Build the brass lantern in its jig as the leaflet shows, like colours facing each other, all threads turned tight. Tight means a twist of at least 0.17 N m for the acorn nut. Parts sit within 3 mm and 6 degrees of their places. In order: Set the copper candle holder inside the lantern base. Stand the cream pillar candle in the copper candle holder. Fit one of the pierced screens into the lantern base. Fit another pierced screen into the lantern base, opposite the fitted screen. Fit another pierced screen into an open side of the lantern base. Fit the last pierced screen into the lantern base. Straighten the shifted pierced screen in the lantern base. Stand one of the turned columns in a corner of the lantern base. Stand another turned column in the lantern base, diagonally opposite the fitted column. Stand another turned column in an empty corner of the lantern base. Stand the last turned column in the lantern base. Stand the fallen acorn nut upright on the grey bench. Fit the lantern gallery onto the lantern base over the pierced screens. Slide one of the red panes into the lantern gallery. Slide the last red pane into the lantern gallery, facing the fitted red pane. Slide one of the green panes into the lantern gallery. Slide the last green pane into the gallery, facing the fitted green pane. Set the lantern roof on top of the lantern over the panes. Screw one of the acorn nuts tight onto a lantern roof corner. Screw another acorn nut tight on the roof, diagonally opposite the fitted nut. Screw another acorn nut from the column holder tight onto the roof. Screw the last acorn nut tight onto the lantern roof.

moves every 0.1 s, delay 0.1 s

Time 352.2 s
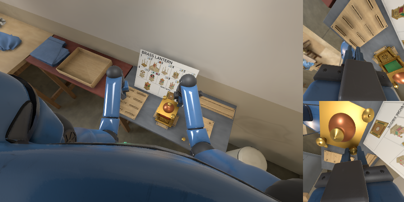C563 R543691341500600500505500600024e552645263 L456692355500600500599500517013e452649277

R500501500500555500500
R500501500500555500500
R500501500500554500500
R500501500499554500500
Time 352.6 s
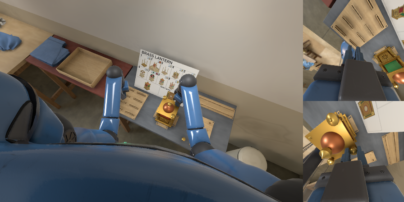C563 R543691341500600500578500563024e552645263 L456692355500600500599500517013e452649277

R500501500499555500500
R500501500500555500500
R500501500500554500500
R500501500500554500500
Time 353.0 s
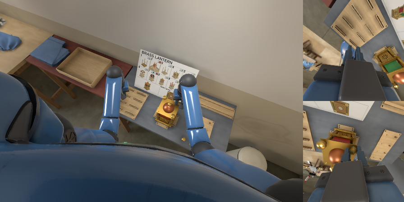C563 R543691341500600500599500484024e552645263 L456692355500600500599500517013e452649276

R500501500500554500500
R500501500500554500500
R500501500500555500500
R500501500500555500500
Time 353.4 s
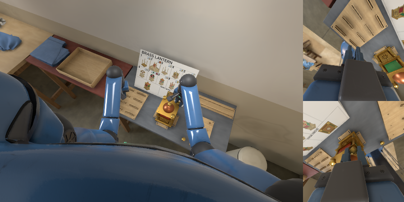C563 R543691341500600500555500416024e552645263 L456692355500600500599500517013e452649277

R500501500500554500500
R500501500499554500500
R500501500499554500500
R500501500500554500500
